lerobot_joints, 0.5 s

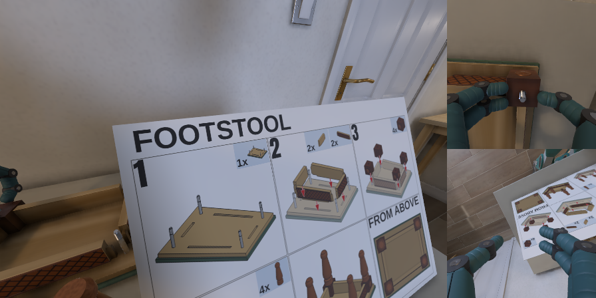R joints 88 90 -54 119 112 -102 -36, 354 -303 1112, 0 0 -100, 0 100 0, 51, tips 0 -35 145, 12 33 146, -12 33 146. L joints 56 87 -70 103 -94 65 53, 395 431 824, 1 1 -100, 93 38 1, 37, tips 0 29 131, 12 -25 131, -12 -25 131. Torso joints 482. Base. Head 0 28. Camera 199 0 1066, 88 0 -47, 0 -100 0
{"right_j1.pos": 88.0, "right_j2.pos": 89.7, "right_j3.pos": -53.7, "right_j4.pos": 119.2, "right_j5.pos": 111.9, "right_j6.pos": -101.5, "right_j7.pos": -35.9, "right_grip.pos": 41, "right_thumb_x.pos": 0.0, "right_thumb_y.pos": -35.0, "right_thumb_z.pos": 145.4, "right_index_x.pos": 11.5, "right_index_y.pos": 33.3, "right_index_z.pos": 146.4, "right_middle_x.pos": -11.5, "right_middle_y.pos": 33.3, "right_middle_z.pos": 146.4, "left_j1.pos": 55.8, "left_j2.pos": 86.7, "left_j3.pos": -69.9, "left_j4.pos": 102.7, "left_j5.pos": -93.5, "left_j6.pos": 64.6, "left_j7.pos": 52.6, "left_grip.pos": 29, "left_thumb_x.pos": 0.0, "left_thumb_y.pos": 29.3, "left_thumb_z.pos": 130.8, "left_index_x.pos": 11.5, "left_index_y.pos": -24.6, "left_index_z.pos": 130.9, "left_middle_x.pos": -11.5, "left_middle_y.pos": -24.6, "left_middle_z.pos": 131.1, "t1.pos": 482.5, "forward.pos": 0.0, "left.pos": 0.0, "turn_left.pos": 0.0, "pan.pos": 0.0, "tilt.pos": 28.0}

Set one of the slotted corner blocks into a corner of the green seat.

{"right_j1.pos": 88.0, "right_j2.pos": 89.7, "right_j3.pos": -53.7, "right_j4.pos": 119.3, "right_j5.pos": 111.9, "right_j6.pos": -101.5, "right_j7.pos": -35.9, "right_grip.pos": 41, "right_thumb_x.pos": 0.0, "right_thumb_y.pos": -35.0, "right_thumb_z.pos": 145.5, "right_index_x.pos": 11.5, "right_index_y.pos": 33.7, "right_index_z.pos": 146.5, "right_middle_x.pos": -11.5, "right_middle_y.pos": 33.7, "right_middle_z.pos": 146.5, "left_j1.pos": 56.0, "left_j2.pos": 87.1, "left_j3.pos": -69.7, "left_j4.pos": 103.2, "left_j5.pos": -93.4, "left_j6.pos": 64.8, "left_j7.pos": 52.6, "left_grip.pos": 43, "left_thumb_x.pos": 0.0, "left_thumb_y.pos": 37.0, "left_thumb_z.pos": 133.2, "left_index_x.pos": 11.5, "left_index_y.pos": -37.4, "left_index_z.pos": 135.3, "left_middle_x.pos": -11.5, "left_middle_y.pos": -35.6, "left_middle_z.pos": 135.1, "t1.pos": 482.5, "forward.pos": -0.1, "left.pos": 0.0, "turn_left.pos": 0.0, "pan.pos": 0.1, "tilt.pos": 28.0}
